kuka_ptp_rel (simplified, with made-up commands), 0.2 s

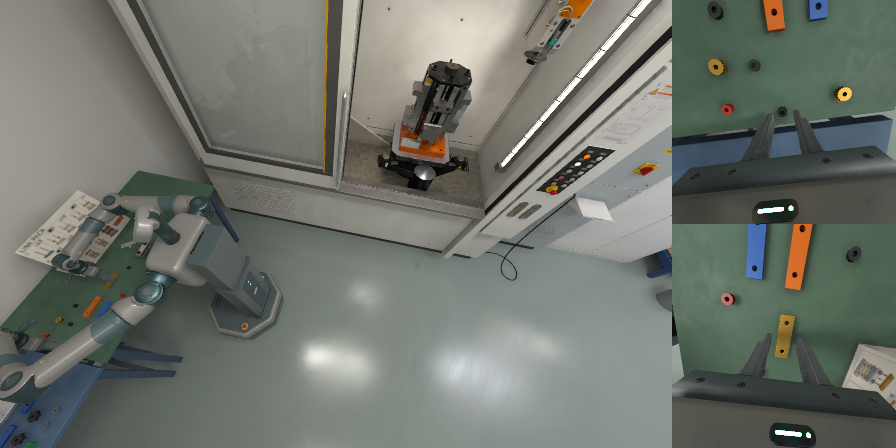R joints 94 -8 -102 75 -83 79 -8, 576 175 47, 0 0 -100, 100 -1 0, 46. L joints 107 65 -120 91 -82 76 -68, 590 522 45, 0 -1 -100, -100 1 0, 36. Torso joints 685. Base. Camera -731 395 1460, 5 -52 -85, -98 -18 5

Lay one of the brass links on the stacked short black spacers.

; hold
